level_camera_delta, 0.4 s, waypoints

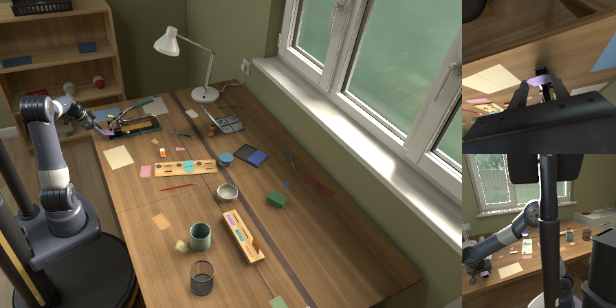R -588 1112 1395, 47 85 23, -44 1 90, 47. Base. Camera 1929, 4 66 75, 100 -5 0

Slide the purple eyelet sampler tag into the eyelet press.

R502498500496500507490 B500500500
